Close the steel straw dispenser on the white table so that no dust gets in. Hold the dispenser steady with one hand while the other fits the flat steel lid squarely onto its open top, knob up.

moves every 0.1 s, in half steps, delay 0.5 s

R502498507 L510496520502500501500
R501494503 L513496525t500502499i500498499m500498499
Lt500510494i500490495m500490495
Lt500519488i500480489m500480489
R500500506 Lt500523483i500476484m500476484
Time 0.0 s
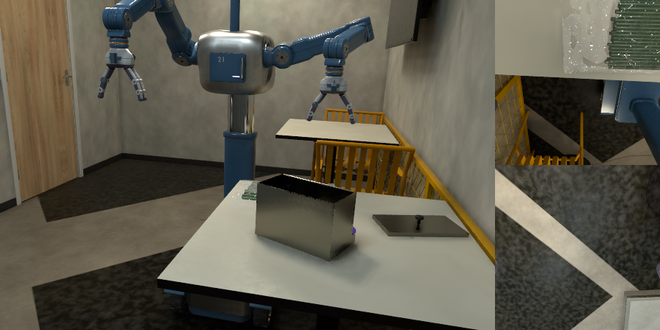C515 R396532579500600500598500479126t500425646i512574647m488574647e414445659 L573547599503600504403502522126t500575645i512426647m488426647e610468671

Lt500518485i500480486m500480486
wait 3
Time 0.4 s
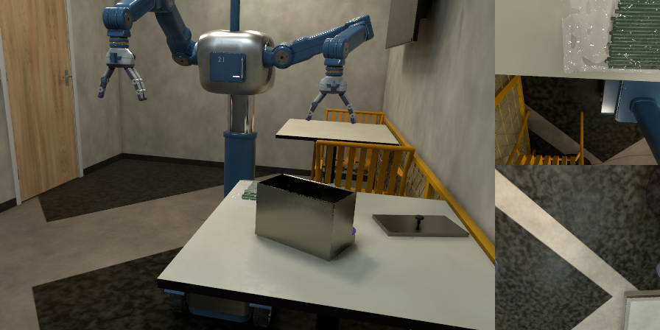C515 R397531578500600500598500479126t500425646i512574647m488574647e414445659 L574547599503600505403502522126t500580643i512421644m488421644e609467671

L514496521502498501500t500499501i500501500m500501500
L522492515501490496500t500488510i500513508m500513508
L533488508502482492500i500513508m500513508
L544482499502474488500t500494505i500501500m500501500
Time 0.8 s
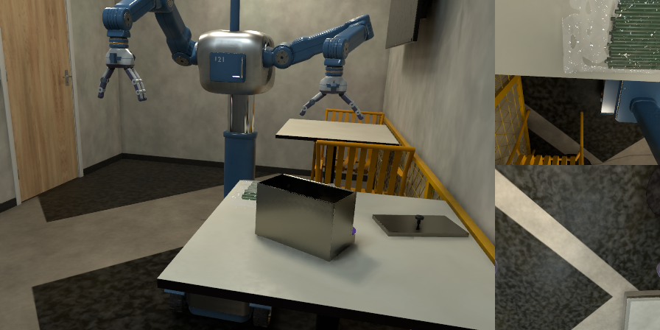C515 R396531578500600500598500479126t500425646i512574647m488574647e414446659 L573547599503600506403502522126t500601626i512398629m488398629e609467671

L549478492500470485500t500495503i500504502m500504502
L551474485499466483500t500497503i500503502m500503502
L548470482497466482500
L543466478495466482500t500501500i500502501m500502501
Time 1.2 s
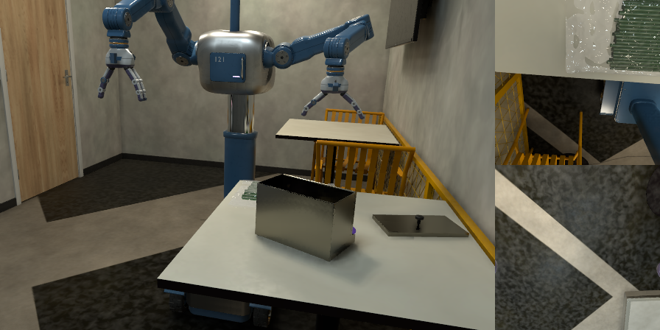C515 R396531578500600500598500479126t500425646i512574647m488574647e414446659 L575546599504600506402503518126t500596631i512404633m488404633e609467671

L538464474493466481500t500491504i500510505m500510505
L531462468489468482500t500499500i500502501m500502501
L527458462487468481500
L520458458487470481500i500497499m500497499
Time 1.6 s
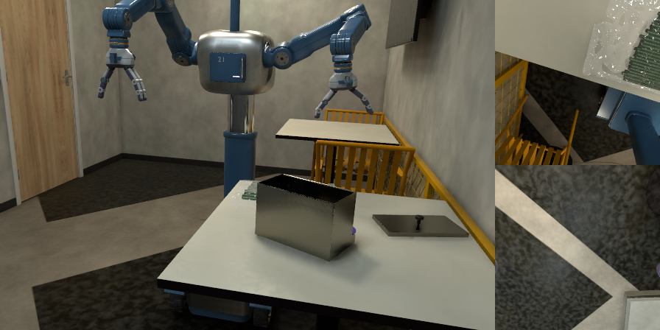C515 R396531578500600500598500479126t500425646i512574647m488574647e414445659 L584542593514599507401514496126t500590636i512410636m488410636e603458667

L511456451485470481500
L500454446481472479500t500501500
L490454440479474481500
L476454436478476483500
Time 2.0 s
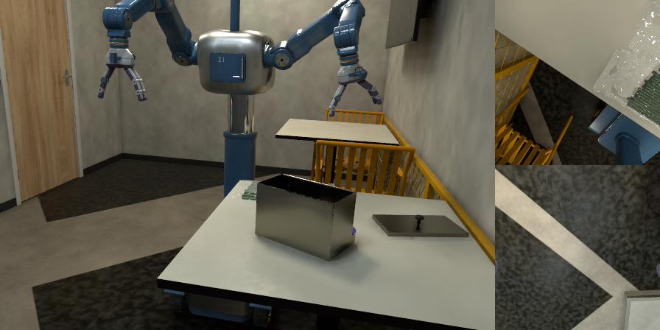C515 R396531578500600500598500479126t500425646i512574647m488574647e414445659 L591535584525597506408526472126t500586638i512415639m488415639e594449661

L465454430476478484500
L451460428473482485500
L440466431473484487500
L433472435472488489500
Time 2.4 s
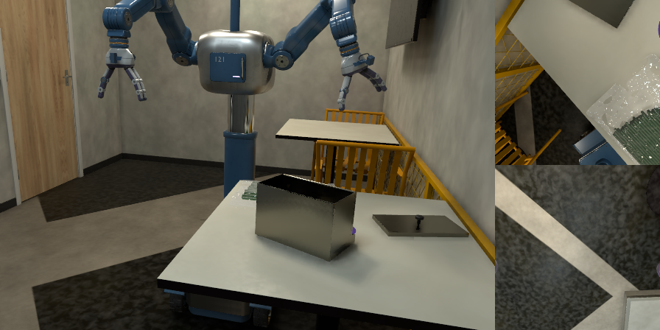C515 R396531578500600500598500479126t500425646i512574647m488574647e414445659 L592527573536593502418533452126t500588637i512412638m488412638e580442653

L425476439473492492500
L419482445475494494500
L415488450476496497500
L411494455477498499500
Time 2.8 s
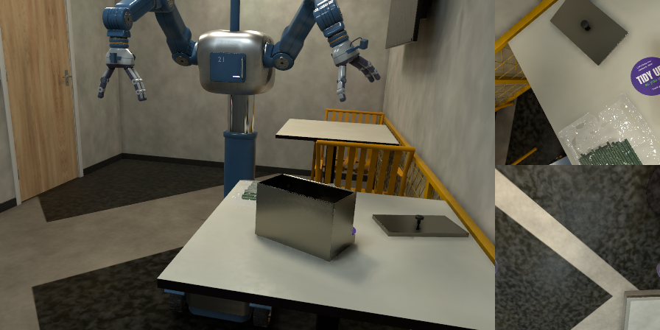C515 R396531578500600500598500479126t500425646i512574647m488574647e414445659 L583517555549587492433531433126t500589637i512412638m488412638e562440643

L408502460481498500500
L405510470482500503500
L405514476482502503500
L413514483484502503500
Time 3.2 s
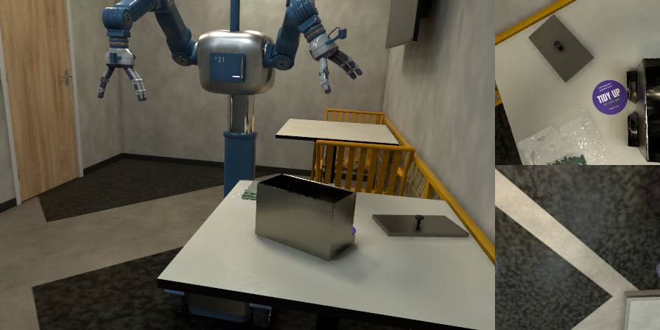C515 R396531578500600500598500479126t500425646i512574647m488574647e414445659 L568513542554582481438523425126t500589637i512412638m488412638e545442637

L425518493491502503500
L441518500493502502500
L460518506495502503500
L483518514
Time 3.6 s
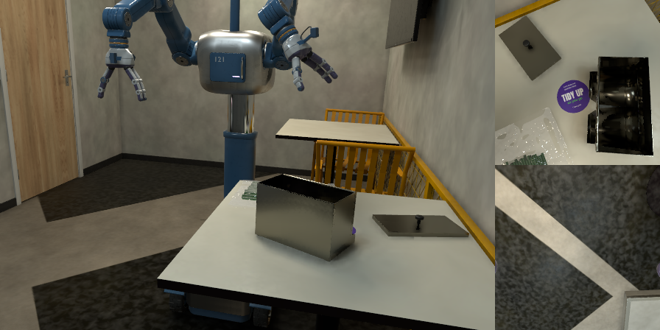C515 R396531578500600500598500479126t500425646i512574647m488574647e414445659 L546514531554578469439511421126t500589637i512412638m488412638e530447633

hold
hold
L508516521
hold
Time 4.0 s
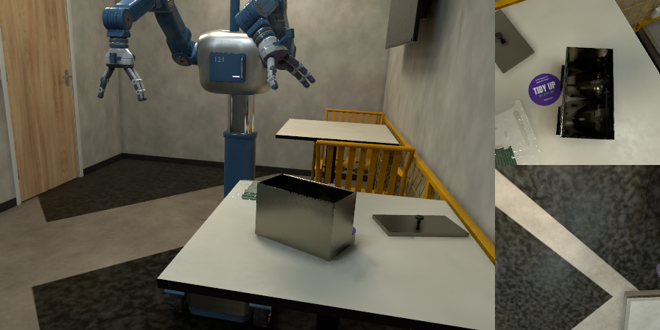C515 R396531578500600500598500479126t500425646i512574647m488574647e414445659 L530515526552576461438502421126t500589637i512412638m488412638e520452631

hold
L505516523
L507516523
L507516523
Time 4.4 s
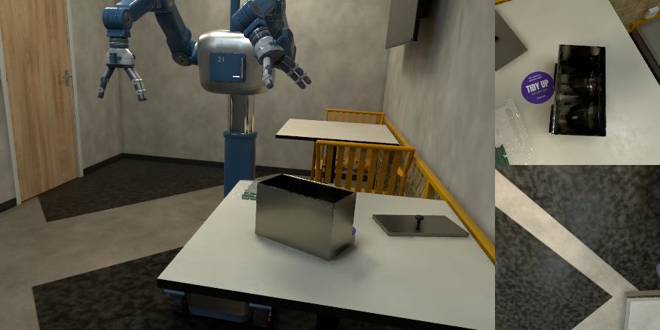C515 R396531578500600500598500479126t500425646i512574647m488574647e414445659 L528515525551576460438500421126t500589637i512412638m488412638e519452631

hold
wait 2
R503504505 L505524523
R502514507e492568464 L506532521e496580467
R502526507e492582466 L506544521e496594467
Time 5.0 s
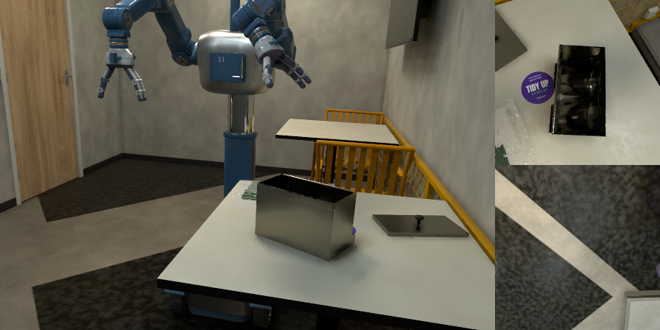C515 R396531578500600500598500479126t500425646i512574647m488574647e414445659 L528515526551576460438500421126t500589637i512412638m488412638e519452631

R500536506e492592466 L506554521e496604467
R501542504e492594464 L507562519e496604467
R501548504e492596464 L507564519e496606465
R501542504e492594466 L507558519e496602467
R502536507e494590467 L505550518503500499500e495600469
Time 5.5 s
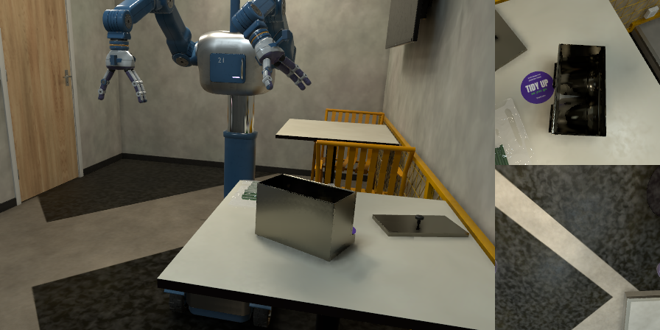C515 R396534579500600500598500479126t500425646i512574647m488574647e414446659 L528517525551576460438500422126t500589637i512412638m488412638e519453631

R502536507e493590468 L505548518e495600469
R502534507e493590468 L505546518e495600469
R500536506e493592468 L505548518e495602469
R501538504e493592468 L503550516e495604469
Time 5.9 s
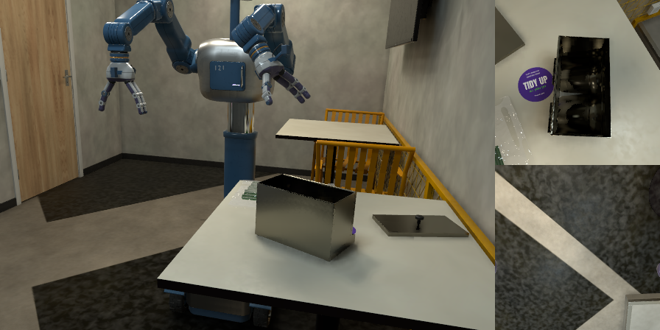C515 R396543578500600501598500479126t500425646i512574647m488574647e414455658 L528527525551576460438500422126t500589637i512412638m488412638e519462631

R501538504e493592468 L503548516e495602469
R503536505e493590468 L503546516e495600469
R502534507e493588468 L504544514e497598470
R502534507e493586468 L504544514e497598470
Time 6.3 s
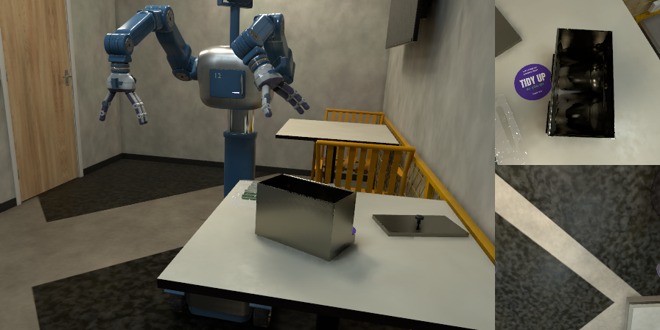C515 R396551579500600500598500479126t500425646i512574647m488574647e414463658 L528535526551576460438500422126t500589637i512412638m488412638e519470631

R500534506e493586468 L504542514500500500500e496594472
R500536506e493588470 L504544514e496596472
R500538506e493590470 L504544514e496602472
R501538504e493590468 L503542511e495602469
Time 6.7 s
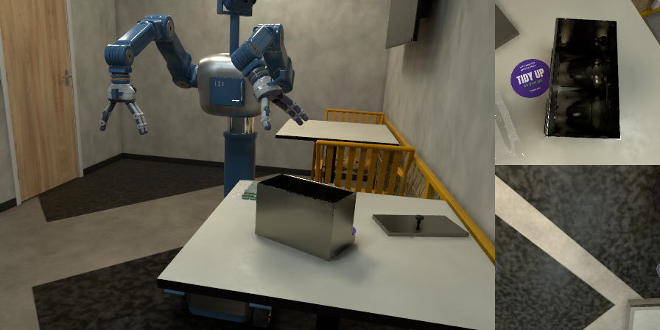C515 R396560578500600500598500479126t500425646i512574647m488574647e414472658 L528543526551576460438500422126t500589637i512412638m488412638e519479631

R503538505e493590468 L503540511e495600469
R503536505e494588471 L503540509e496598472
R502536507e494586471 L503540509e496598472
R500534506e493586470 L503538511e496596472
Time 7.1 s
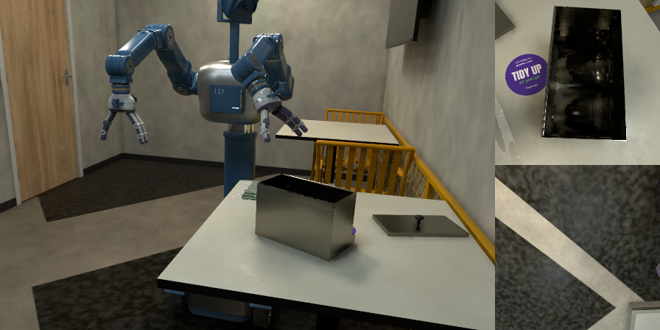C515 R396568579500600500598500479126t500425646i512574647m488574647e414480658 L528551526551576460438500422126t500589637i512412638m488412638e519487631

R501526504e494582473 L503528511e496592474
R501518504e494576473 L503518509e496586474
Re494562473 Le496574474
L503500509498500499500
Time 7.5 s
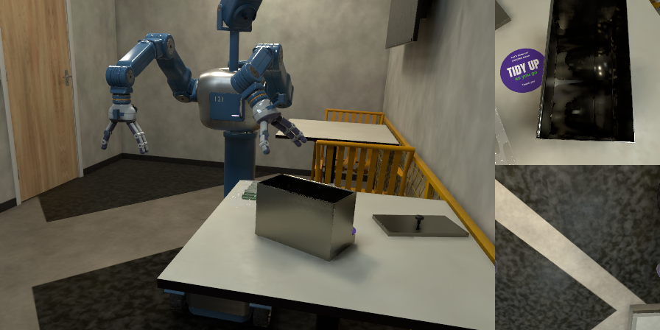C515 R396576578500600500598500479126t500425646i512574647m488574647e414488658 L528560526551576460438500422126t500589637i512412638m488412638e519495631

hold
hold
hold
L498524506
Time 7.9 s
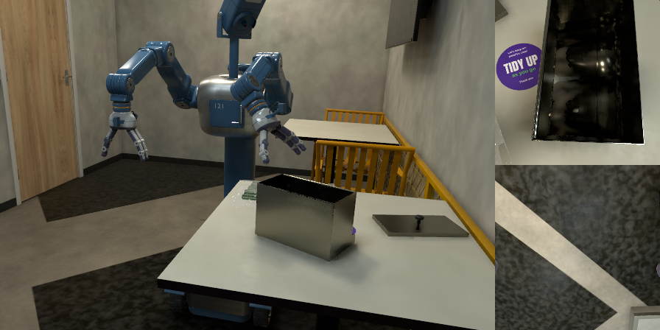C515 R396581578500600500598500479126t500425646i512574647m488574647e414496658 L528565526551576460438500422126t500589637i512412638m488412638e519503631

L496548501
L497570495501502498500
L500578494
L505574497501500498500
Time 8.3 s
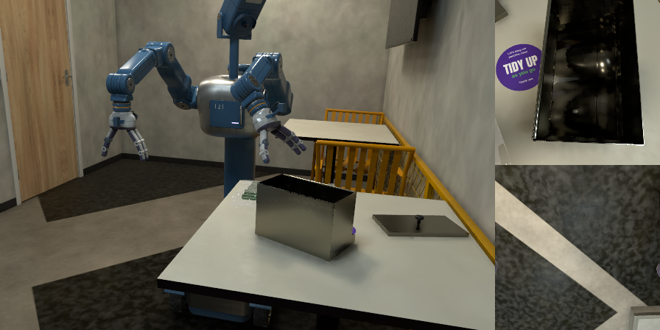C515 R396581578500600500598500479126t500425646i512574647m488574647e414496658 L528565526551576460438500422126t500589637i512412638m488412638e519503631

L510554501
L512538508
L511528512502500501500
L508516513
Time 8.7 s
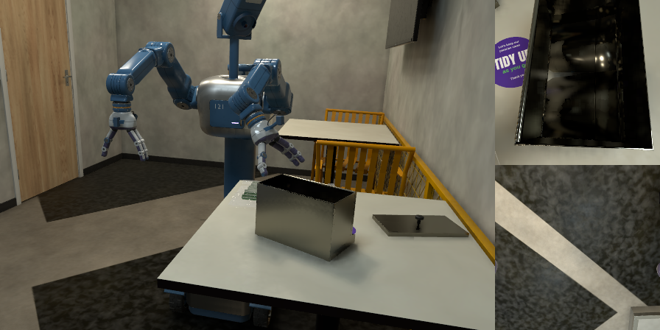C515 R396581578500600500598500479126t500425646i512574647m488574647e414496658 L527576524551576460438501422126t500589637i512412638m488412638e518508628

L507512517
hold
hold
hold
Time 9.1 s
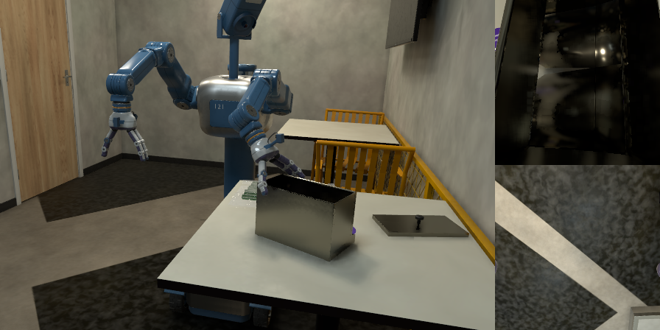C515 R396581578500600500598500479126t500425646i512574647m488574647e414496658 L528586521552576460438501422126t500589637i512412638m488412638e518517624

hold
Lt500495504i500505504m500505504
hold
Lt500494504i500506504m500506504
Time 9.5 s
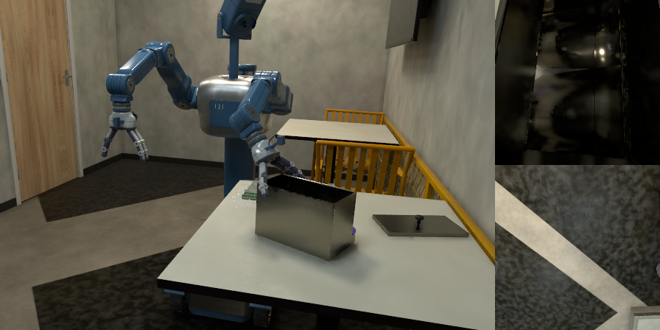C515 R396581578500600500598500479126t500425646i512574647m488574647e414496658 L528586520551576460438500422126t500589637i512412638m488412638e518519624

Lt500493504i500507504m500501500
Lt500494504i500507504
Li500506504
Lt500501499i500506503
R502498507 Li500504501
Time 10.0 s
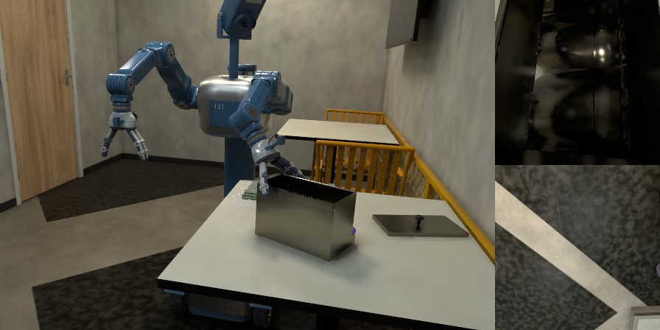C515 R396581578500600500598500479126t500425646i512574647m488574647e414496658 L528586520551576460438500422126t500585640i512415640m488414640e518519624

L507514523t500492503i500506502m500505503
Lt500491504
Lt500491504i500503501m500504502
Lt500493503
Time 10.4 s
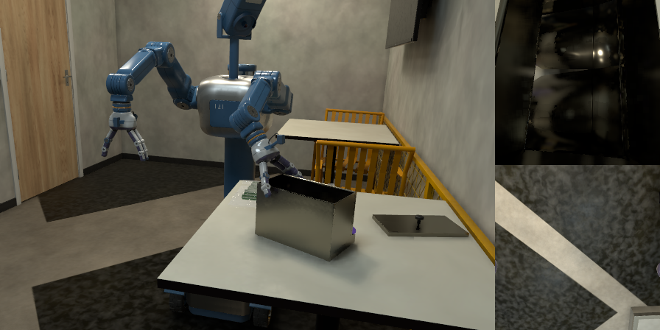C515 R396581578500600500598500479126t500425646i512574647m488574647e414496658 L528586520551576459438500422126t500581643i512422645m488415640e518519624

hold
hold
Li500504501
hold
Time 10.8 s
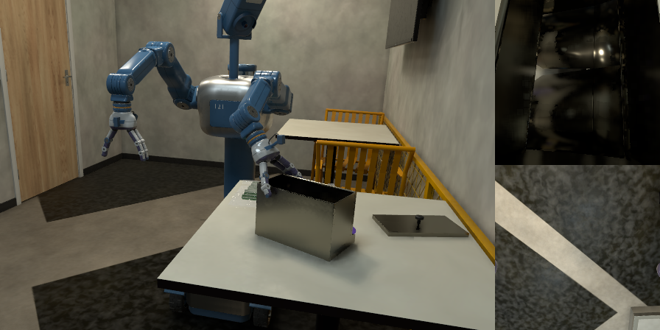C515 R396581579500600500598500479126t500425646i512574647m488574647e414496658 L528586520551576460438500422126t500579643i512425646m488417641e518519624

hold
hold
hold
Li500502501
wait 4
L500508521501502496500t500491504i500501501m500501500
L491506522
L479504527
L466502533501500496500t500493503i500504502m500502501
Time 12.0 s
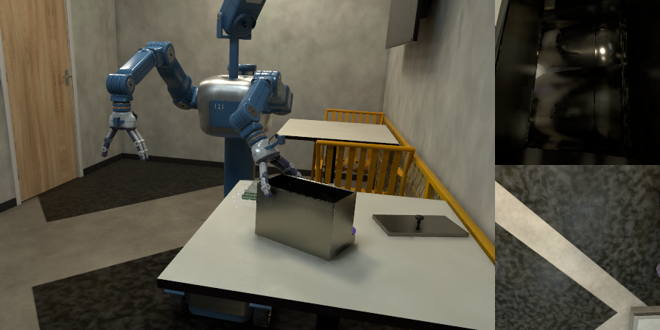C515 R396581579500600500598500479126t500425646i512574647m488574647e414496658 L528586520551576460438500421126t500579643i512426646m488418641e518519624

L454504540501498496500t500496502i500507503m500504503
L444508543501496496500i500509504m500505503
L441512546t500497501m500505503
L441514548503496499500t500495501i500511504m500505502
L443512549503496499500t500494502i500511504m500505502
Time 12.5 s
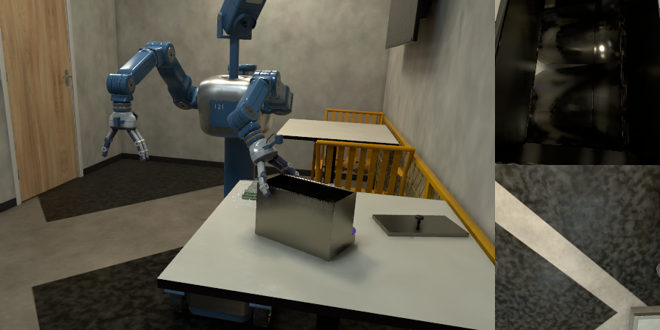C515 R397581579500600500598500479126t500425646i512574647m488574647e414496658 L526586521551576460438500421126t500576644i512424645m488416640e517518624

L446508546503496499500t500494502i500512503m500506503
L470506535t500491502i500511501m500509505
L493506523t500506497i500496497m500501501
Lt500504497i500497497m500507501
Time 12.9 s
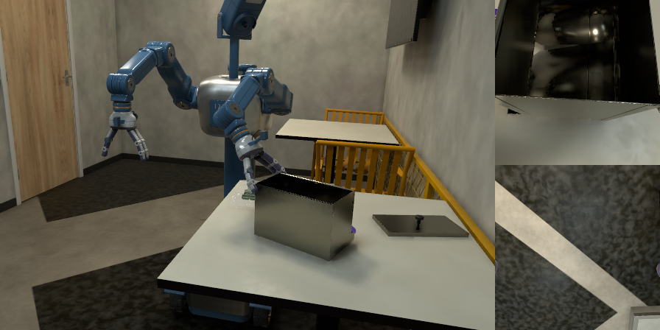C515 R396581579500600500598500479126t500425646i512574647m488574647e414496658 L515585526553575460440500420126t500572647i512424646m488420643e510516627

L506502514t500504497i500498498m500504500
L504502514t500498499i500502499m500505500
Lt500496499i500504499m500504499
Lt500496500i500504500m500504500
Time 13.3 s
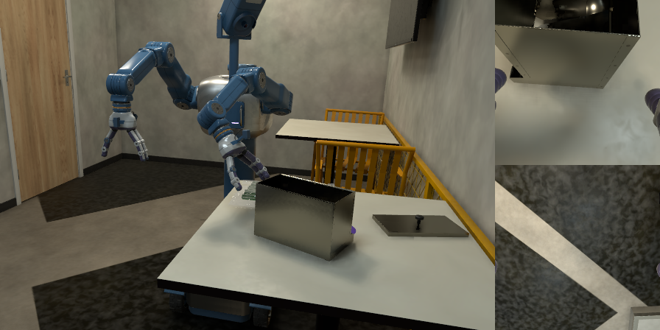C515 R396581578500600500598500479126t500425646i512574647m488574647e414496658 L504585532554575461442500419114t500564649i512437649m488427646e503516630

Lt500497500i500505500m500504500
Lt500498500i500505500m500505500
Lt500498500i500505500
Lt500497500i500505500m500504500
